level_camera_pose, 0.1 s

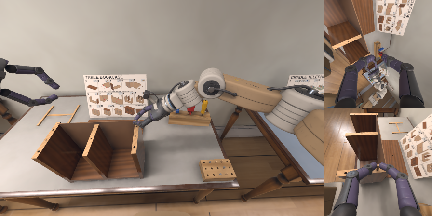R -100 389 331, -78 62 7, 9 -1 100, 3, tips 0 -10 146, 0 10 146. L -326 230 308, 42 74 52, 0 -57 82, 16, tips 0 16 146, 0 -16 146. Base. Head 0 44. Camera 701, 0 70 72, 100 0 0
R475597333422562507509499600003t500500500i500500500 L418558327542574552500443582016t500500500i500500500 B500500500 E500500

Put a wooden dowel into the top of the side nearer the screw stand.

R475599333422562507509499600000t500506497i500490496 Lt500499500
